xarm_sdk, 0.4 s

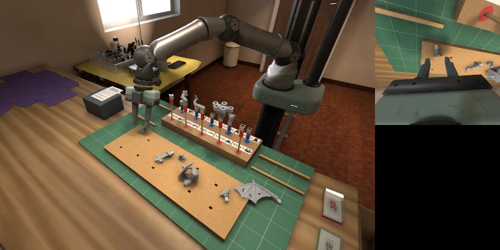R 748 -313 67, 38 10 -92, -24 97 0, 37. Base. Camera 1122 138 491, -66 -44 -61, -56 83 0
arm.set_servo_cartesian([748.3, -313.4, 66.7, 179.8, 22.9, -166.3])
arm.set_gripper_position(287)
base.move(0.0, 0.0, 0.0)

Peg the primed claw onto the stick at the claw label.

arm.set_servo_cartesian([758.1, -311.2, 44.3, 179.8, 22.8, -166.3])
base.move(-0.2, 0.0, 0.0)
